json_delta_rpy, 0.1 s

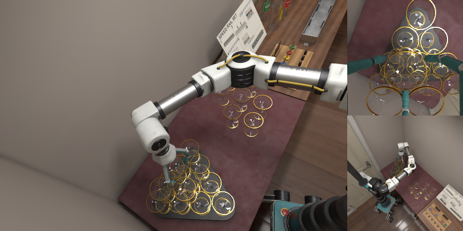R 619 -30 248, 0 0 -100, -94 33 0, 91, tips 0 -52 199, 45 26 200, -45 27 200. Base. Camera 388 194 1069, 29 -47 -83, -95 -23 -20

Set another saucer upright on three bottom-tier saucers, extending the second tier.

{"arm": {"grip": 0.54}}
